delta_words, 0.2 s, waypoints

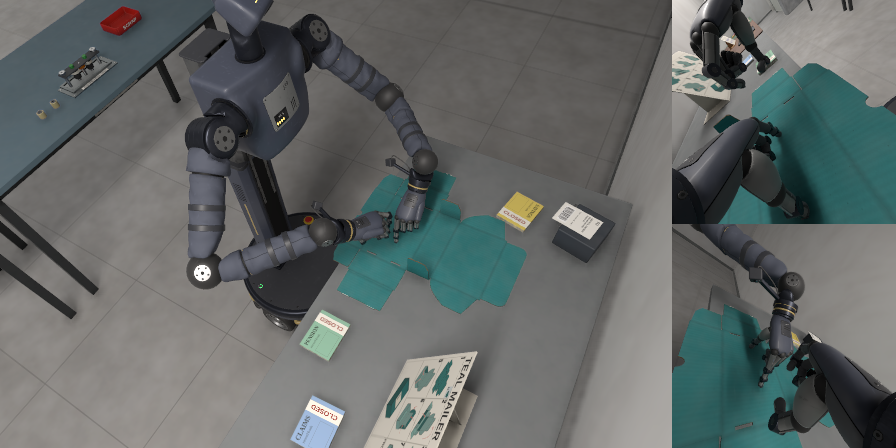R 12 1158 766, 32 93 15, 84 -35 42, 27, tips 16 17 106, 16 76 108, 6 43 74, -10 40 66, -21 39 60. L 93 1242 841, 0 100 -1, 48 1 88, 73, tips 15 14 122, 15 -104 124, 6 -44 75, -10 -40 67, -21 -39 59. Base. Camera 1255, -8 82 57, 100 10 0

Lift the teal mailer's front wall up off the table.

R left 24 down 17 away 22 tipaway 2 cw 9 tipright 3 close 1t500500499i500500500m500500500r500500500l500500500 L right 1 down 12 away 2 tipaway 1 close 15t498493501i501512504m500500500r500500500l500500500 B500500500
